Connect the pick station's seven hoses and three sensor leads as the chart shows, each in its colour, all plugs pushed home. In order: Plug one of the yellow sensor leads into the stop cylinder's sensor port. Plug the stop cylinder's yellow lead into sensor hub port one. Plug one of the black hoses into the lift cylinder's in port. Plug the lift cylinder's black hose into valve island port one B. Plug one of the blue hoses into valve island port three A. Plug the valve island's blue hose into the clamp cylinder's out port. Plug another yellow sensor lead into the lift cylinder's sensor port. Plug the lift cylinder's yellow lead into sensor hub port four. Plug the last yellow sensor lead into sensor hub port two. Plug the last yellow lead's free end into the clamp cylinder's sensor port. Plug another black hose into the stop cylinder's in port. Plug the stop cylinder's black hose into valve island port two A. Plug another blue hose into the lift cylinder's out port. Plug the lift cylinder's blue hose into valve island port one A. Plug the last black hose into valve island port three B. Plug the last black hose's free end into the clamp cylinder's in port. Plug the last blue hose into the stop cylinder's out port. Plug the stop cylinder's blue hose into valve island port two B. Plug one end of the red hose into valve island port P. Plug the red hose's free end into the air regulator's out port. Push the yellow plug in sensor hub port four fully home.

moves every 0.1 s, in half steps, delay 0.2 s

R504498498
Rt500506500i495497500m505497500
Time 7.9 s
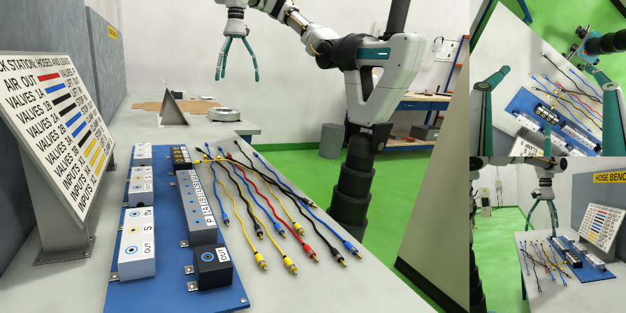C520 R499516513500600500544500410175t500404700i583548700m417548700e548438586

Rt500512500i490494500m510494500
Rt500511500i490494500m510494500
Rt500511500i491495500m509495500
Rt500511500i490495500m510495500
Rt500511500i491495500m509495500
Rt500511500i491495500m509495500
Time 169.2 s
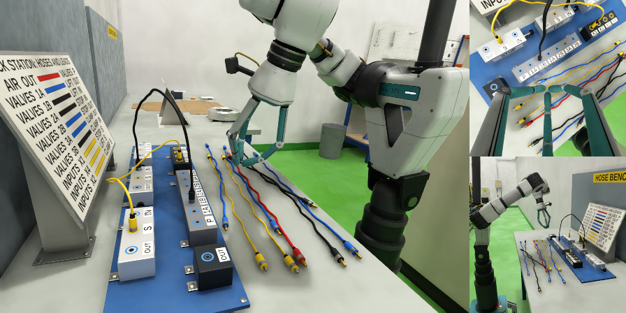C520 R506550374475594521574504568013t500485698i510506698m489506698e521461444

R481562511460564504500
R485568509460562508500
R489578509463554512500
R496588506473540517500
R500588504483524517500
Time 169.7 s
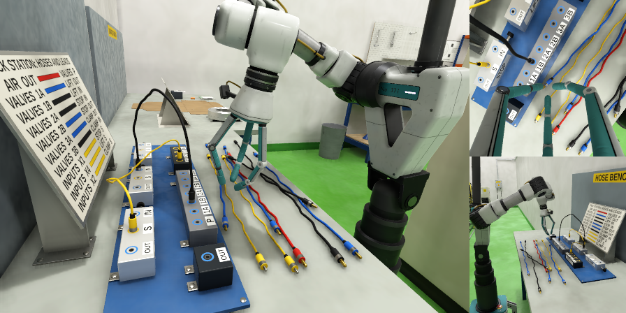C520 R502563375480598504595518526023t500482700i516509699m484509700e515467457

R504578500491512516500e497512480
R504558498495504512500
hold
hold
R502502500500500502500
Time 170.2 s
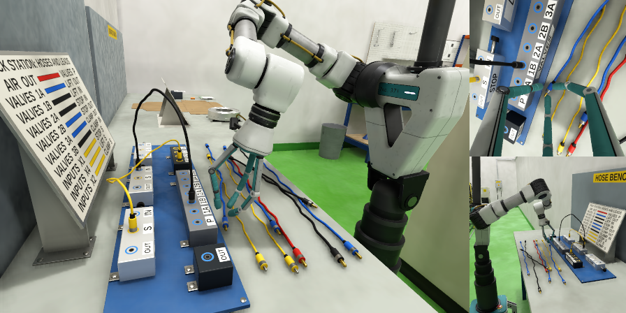C520 R501579376470595498595530509023t500482700i516509699m484509700e513470457

hold
hold
R504508498
R504520496
R504528496
R502528496
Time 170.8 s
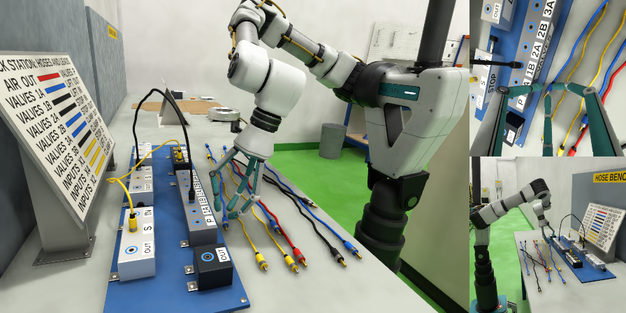C520 R501580376469595497595531509023t500482700i516509699m484509700e513470456

R502524498
R502520498
hold
R502506498498500500500
hold
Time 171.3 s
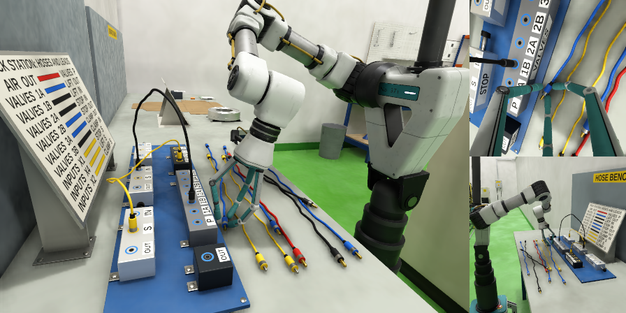C520 R501585375469595498595531509023t500482700i516509699m484509700e512473454

Rt500503500i498499500m502499500
R502500500t500505500i496498500m504498500
Rt500505500i496498500m504498500
Rt500501500i500501500m504498500
Rm504497500
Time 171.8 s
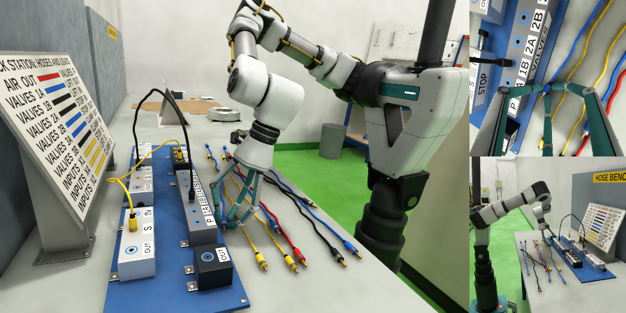C520 R501586375469595497595531509018t500484700i514508699m487508699e512474454

Rm504497500
Rm505497500
hold
Rt500504498i498499499m503498498
Rt500509497i492495497m508495496
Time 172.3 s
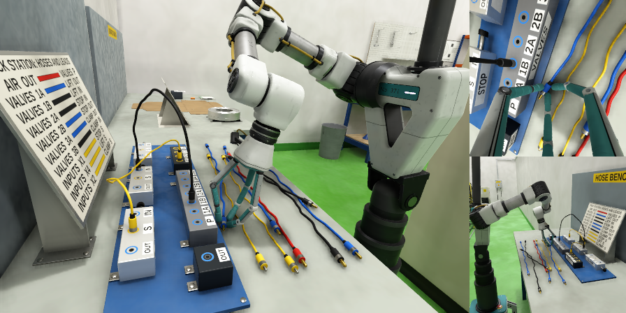C520 R501586375469595497595531509016t500484700i514508699m490506700e512474454

R504500500t500509497i492495497m508494496
R510498501m507493497
R518496503m506494497
R524496505
R526498507
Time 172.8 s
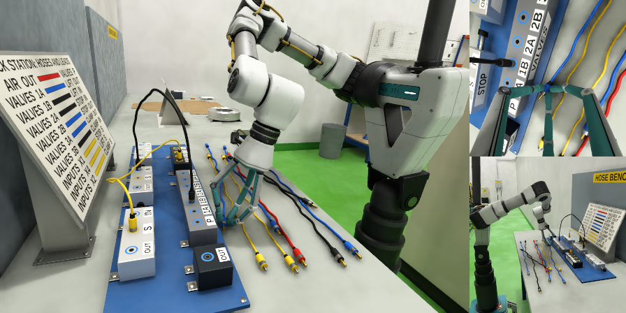C520 R501586375469595497595531509009t500486699i508506697m495506699e512474454

R520498505
hold
hold
hold
R504498498t500505499i499498500m503495499
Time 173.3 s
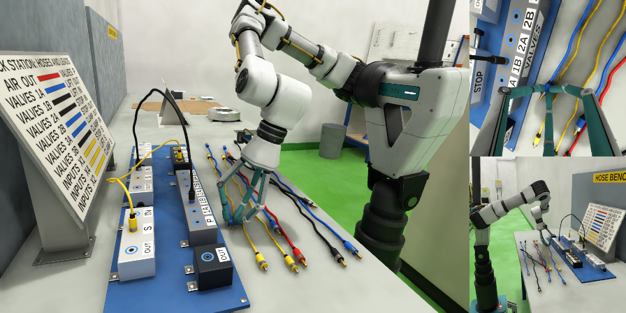C520 R505586377469595497595531509007t500486699i507506697m496506698e513472454

Rt500502500i500499500m501498500
Rt500499500i501500500m499500500
Rt500499500i501501500m498501500
Rt500498500i502501500m498501500
Rt500498500i503502500m497502500
